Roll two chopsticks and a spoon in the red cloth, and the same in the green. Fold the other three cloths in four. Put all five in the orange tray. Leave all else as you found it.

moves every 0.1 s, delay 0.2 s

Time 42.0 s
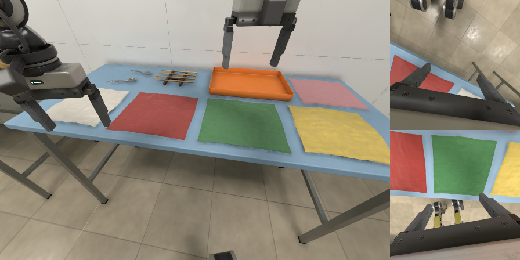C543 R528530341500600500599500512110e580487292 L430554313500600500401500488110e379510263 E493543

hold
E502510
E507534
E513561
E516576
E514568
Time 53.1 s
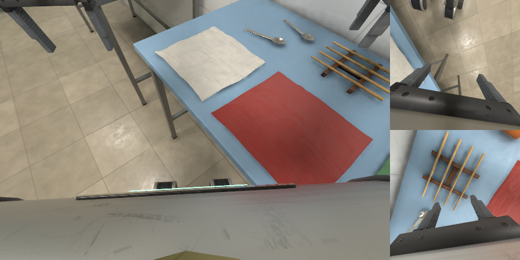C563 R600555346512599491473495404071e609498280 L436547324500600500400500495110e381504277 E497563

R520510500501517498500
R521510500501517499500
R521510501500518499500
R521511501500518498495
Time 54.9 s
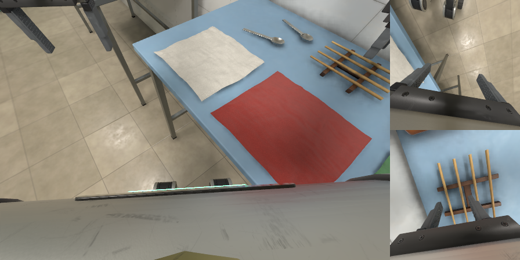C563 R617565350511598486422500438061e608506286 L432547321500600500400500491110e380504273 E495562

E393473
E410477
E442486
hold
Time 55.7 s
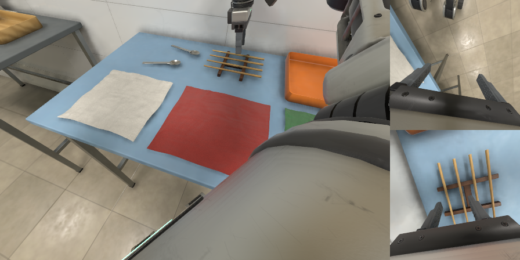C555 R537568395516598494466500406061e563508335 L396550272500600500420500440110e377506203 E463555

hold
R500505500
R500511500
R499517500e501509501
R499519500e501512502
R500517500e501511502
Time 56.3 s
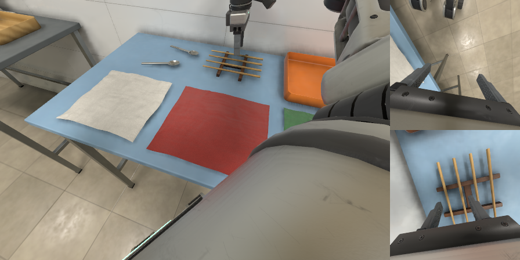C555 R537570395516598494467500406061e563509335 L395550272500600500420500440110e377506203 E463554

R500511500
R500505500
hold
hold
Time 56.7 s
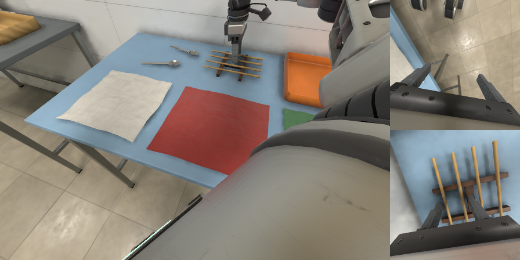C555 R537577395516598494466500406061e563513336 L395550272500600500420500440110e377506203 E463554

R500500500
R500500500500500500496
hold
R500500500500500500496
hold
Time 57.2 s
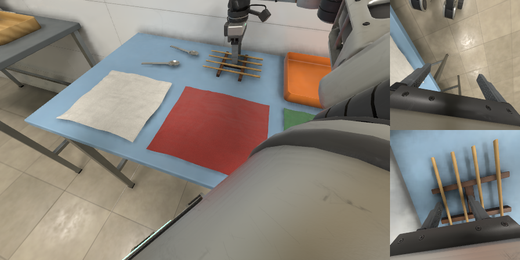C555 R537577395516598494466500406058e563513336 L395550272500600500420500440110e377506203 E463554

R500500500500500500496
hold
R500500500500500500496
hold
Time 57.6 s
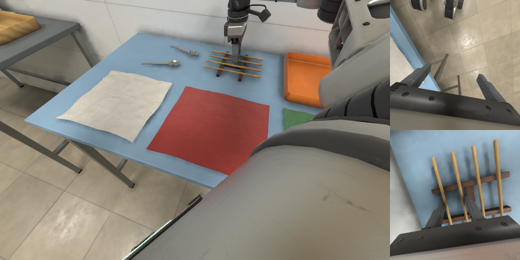C555 R536577395516598494466500406050e563513336 L395550272500600500420500440110e377506203 E463554

R500500500500500500496
hold
R500500500500500500496
hold
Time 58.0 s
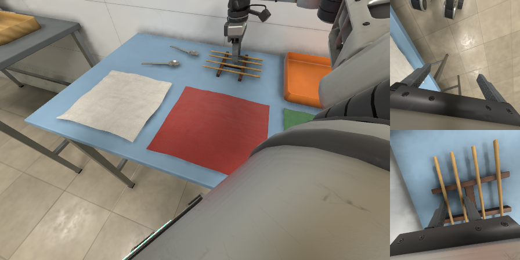C555 R536577395516598494466500406042e563513336 L395550272500600500420500440110e377506203 E463554

R500500500500500500496
hold
R500500500500500500496
hold
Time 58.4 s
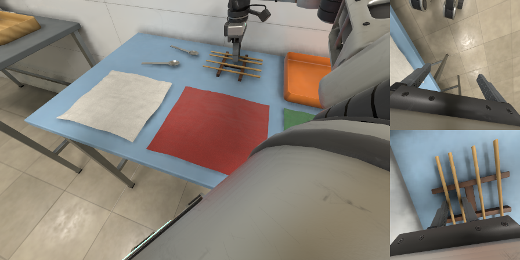C555 R536577395516598494466500406034e563513336 L395550272500600500420500440110e377506203 E463554

R500500500500500500496
hold
R500500500500500500496
hold
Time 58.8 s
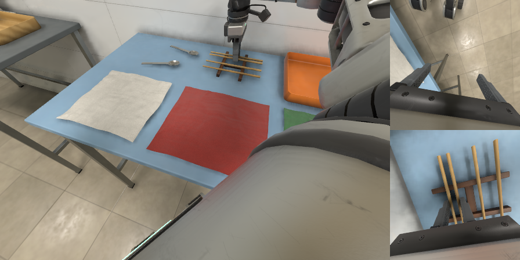C555 R536577395516598494466500406026e563513336 L395550272500600500420500440110e377506203 E463554

R500500500500500500496
hold
R500500500500500500496
hold
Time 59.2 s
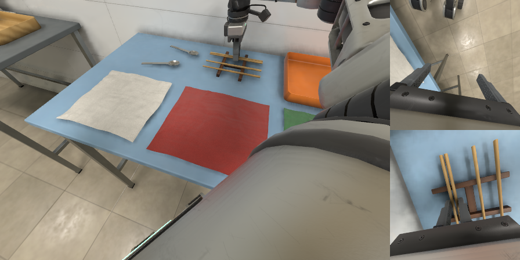C555 R536577395516598494466500406018e563513336 L395550272500600500420500440110e377506203 E463554

R500500500500500500496
hold
R500500500500500500496
hold
hold
hold
R500500500500500500505
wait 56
R500496500
R500492500
R500488499
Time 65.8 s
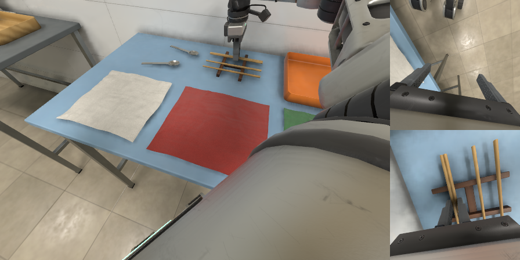C555 R536577395516598494466500406014e563513336 L395550272500600500420500440110e377506203 E463554

R499486497
R498484494
R496484488
R493485479
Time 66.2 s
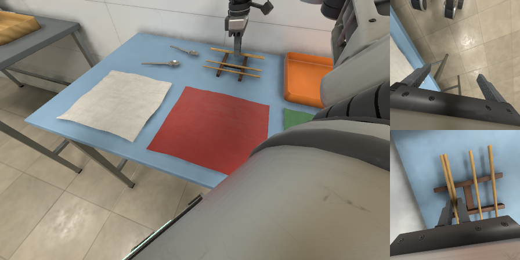C555 R536571393516598494467500406014e565511335 L395550272500600500420500440110e377506203 E463554

R491487470
R490492466
R489497464
R487500461
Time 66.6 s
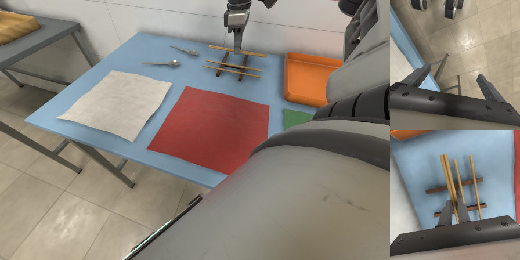C555 R533566382516599495467501406014e572510331 L395550272500600500420500440110e377506203 E463554

R486500459
R485501455
R484501453e509500494
R483502451
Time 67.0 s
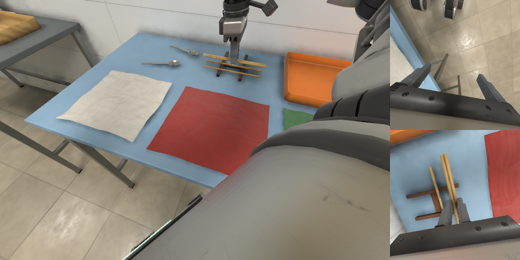C555 R527566364517598495467501406014e578512328 L395550272500600500420500440110e377506203 E463554

R483502449
R483503448
R482503449
R482503450
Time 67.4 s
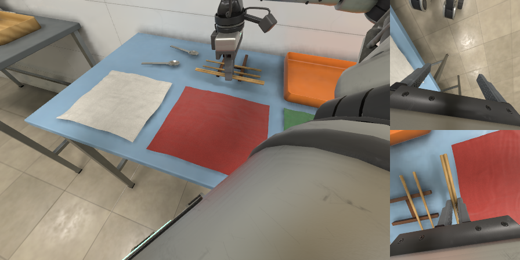C555 R521566346517599495467501406014e580512327 L395550272500600500420500440110e377506203 E463554

R483503451e487489506
R483504453
R484504456
R486504459
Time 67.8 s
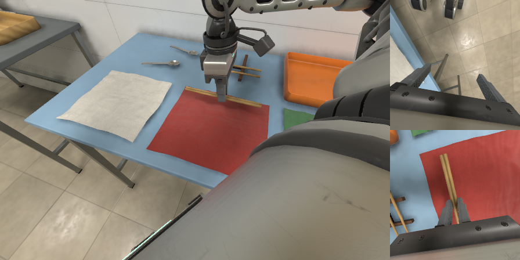C555 R513568324517599495467501406014e577510328 L395550272500600500420500440110e377506203 E463554

R487505462
R488509465
R489513468e471491509
R491516475e472493507
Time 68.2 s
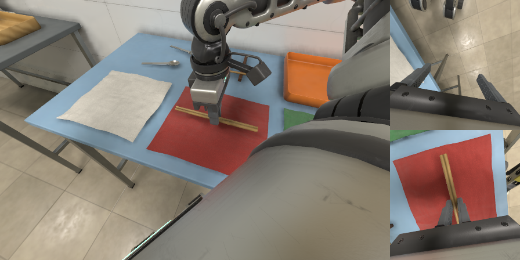C555 R507570307517598495467501406014e567505332 L395550272500600500420500440110e377506203 E463554

R493516484
R496514492
R498511497
R499508499
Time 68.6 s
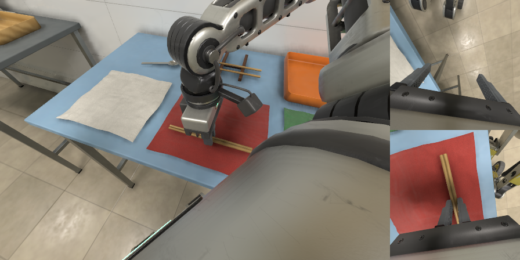C555 R504576298517598494467500406014e556502336 L395550272500600500420500440110e377506203 E463554

R500505500
hold
hold
hold
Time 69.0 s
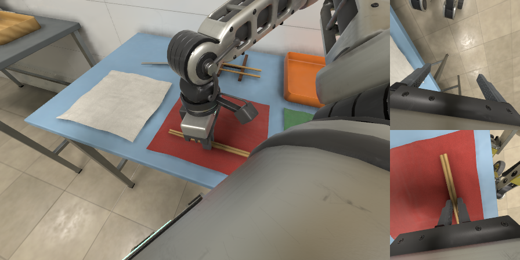C555 R504579297516598494466500406014e554504337 L395550272500600500420500440110e377506203 E463554

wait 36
R500500500500500500510
R500500500500500500507
hold
hold
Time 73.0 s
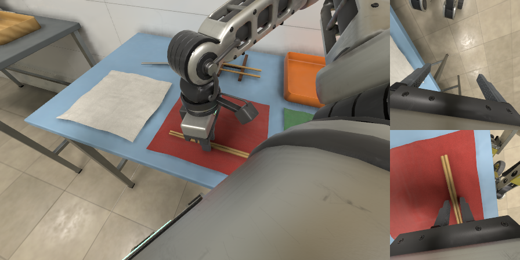C555 R504579297516598494466500406024e554504337 L395550272500600500420500440110e377506203 E463554

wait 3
R500497500
R500494500
R500491501
R501489501
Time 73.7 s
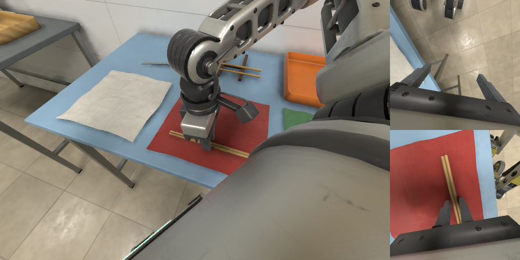C555 R504578297516599494466500406021e554504337 L395550272500600500420500440110e377506203 E463554

R501490500
R500493500
R500497500
R500499500
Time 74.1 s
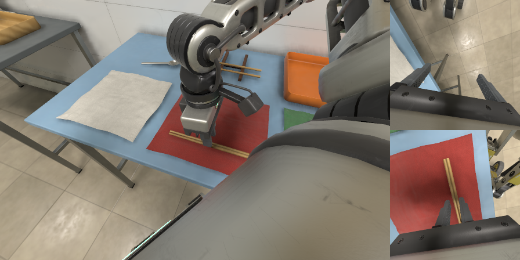C555 R504574298516599494467500406021e556502336 L395550272500600500420500440110e377506203 E463554

hold
hold
R501495508
R501489518
R500483528
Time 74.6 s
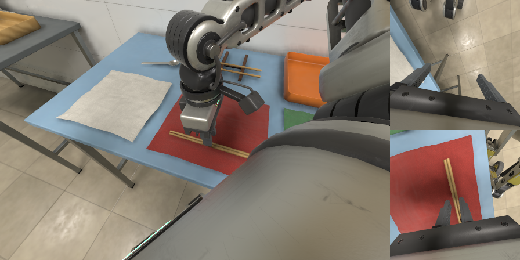C555 R504573298516598494467500406021e556502336 L395550272500600500420500440110e377506203 E463554

R499480535
R498483539
R498489540501500501503e511501496
R496495542502502503500e510504497
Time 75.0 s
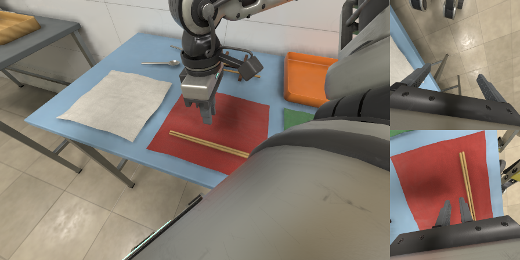C555 R504566311516599494466500406021e563503333 L395550272500600500420500440110e377506203 E463554

R495499544503505505500e510505497
R492501547504506506500
R489500548504505507503
R487500549504505507500
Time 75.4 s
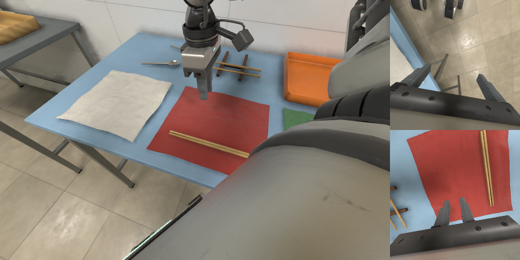C555 R502564332509599497461501408024e568505332 L395550272500600500420500440110e377506203 E463554

R486500551505505507500
R485500551505505507500
R484500551504505507504e486498505
R484500551504505507500
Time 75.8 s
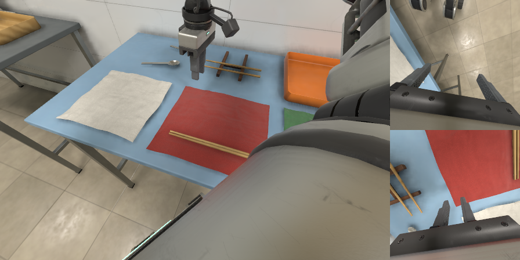C555 R497564351500600501455501411027e567506333 L395550272500600500420500440110e377506203 E463554

R484499550504506507500
R484500548504506507500
R485500547505505507504
R487500545505505507500
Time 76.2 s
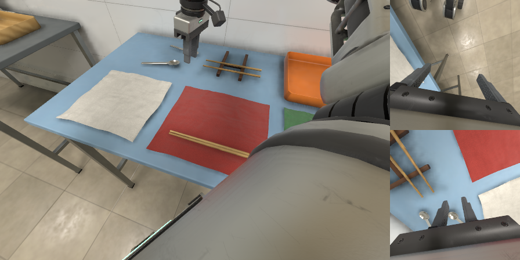C555 R490564372491599507448501415031e560506335 L395549272500600500420500440110e377506203 E463554

R489500543504505507500
R492501539503505506500
R494502537503504505500
R495505534
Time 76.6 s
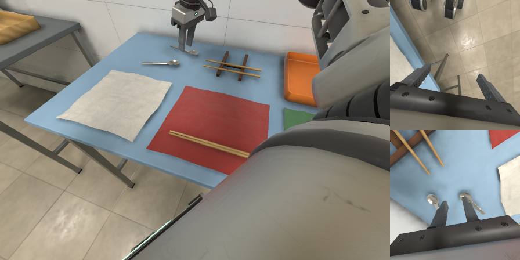C555 R486564393482597514441500420035e550509339 L395549272500600500420500440110e377506203 E463554

R496508532
R497512530
R498514528
R499513522
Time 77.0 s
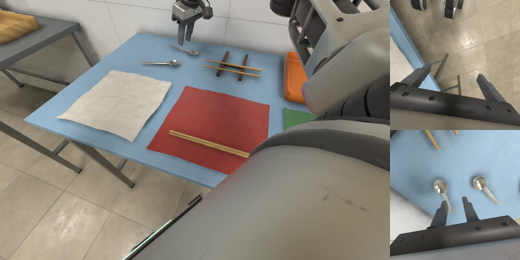C555 R484567406480597515439500420035e541512340 L395549272500600500420500440110e377506203 E463554

R500509514
R501504507
hold
hold
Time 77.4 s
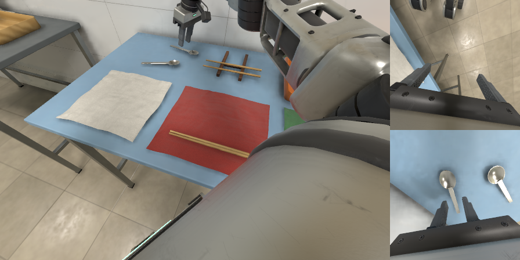C555 R484571414479597515439500420035e525519340 L395549272500600500420500440110e377506203 E463554

hold
R500503501
R500507501
R499512502
R499513502
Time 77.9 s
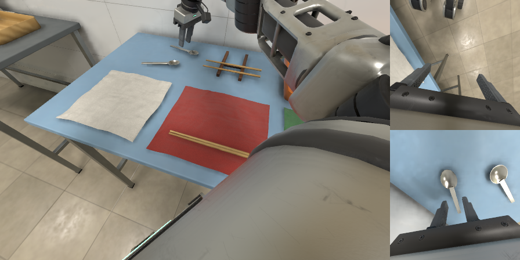C555 R484573414480597516439500421035e525519340 L395549272500600500420500440110e377506203 E463554

R498512502
R499508501
R499504500
hold
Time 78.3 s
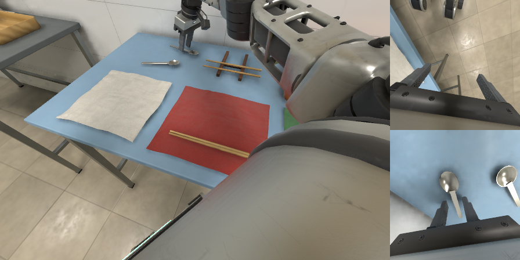C555 R484577415480597516439500421035e521522339 L395549272500600500420500440110e377506203 E463554

hold
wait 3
R500501500
R500502500
R500502500
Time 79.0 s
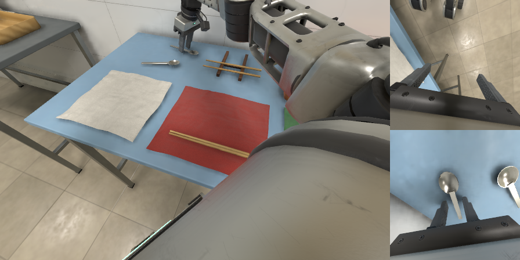C555 R484578415480597516439500421035e521523339 L395549272500600500420500440110e377506203 E463554

R500502500
R500502500
R500502500
R500502501
